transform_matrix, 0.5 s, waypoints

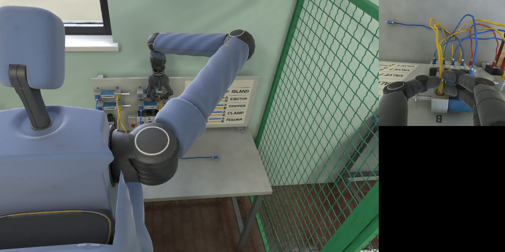R 846 -271 320, 11 -1 -99, 0 100 -1, 3, tips 0 -15 159, 15 8 162, -15 13 161. Base. Camera -428 -253 1289, 73 -11 -68, -11 -99 5
matrix: -0.994 0.000 0.106 0.846 -0.001 1.000 -0.005 -0.271 -0.106 -0.005 -0.994 0.320; gripper: 0.003; thumb: 0.000 -0.015 0.159; index: 0.015 0.008 0.162; middle: -0.015 0.013 0.161
base: 0.000 0.000 0.000

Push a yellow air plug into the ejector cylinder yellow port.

matrix: -0.994 0.002 0.107 0.861 0.001 1.000 -0.007 -0.271 -0.107 -0.007 -0.994 0.320; gripper: 0.000; thumb: 0.000 0.005 0.145; index: 0.015 -0.009 0.151; middle: -0.015 -0.005 0.150
